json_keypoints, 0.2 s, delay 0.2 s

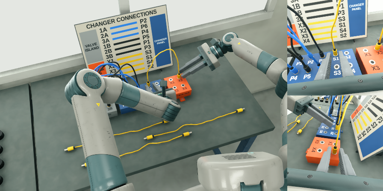R 749 -151 67, -6 87 -49, 100 7 0, 24. L 701 19 74, 87 6 -49, 7 -100 0, 25. Base. Camera -70 203 1053, 59 -11 -80, -24 -97 -4
{"right": {"points": [755.8, -255.5, 125.5, 726.5, -152.3, 67.4, 770.8, -149.4, 67.2]}, "left": {"points": [596.1, 12.6, 132.5, 702.3, -2.8, 74.3, 699.3, 41.7, 74.2]}, "base": [0.0, 0.0, 0.000]}

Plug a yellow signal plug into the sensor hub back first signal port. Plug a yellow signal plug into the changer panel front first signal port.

{"right": {"points": [726.3, -281.8, 161.4, 700.7, -185.7, 90.7, 745.0, -183.5, 91.5]}, "left": {"points": [490.5, 36.6, 198.0, 589.2, 18.1, 128.7, 590.0, 62.5, 132.2]}}
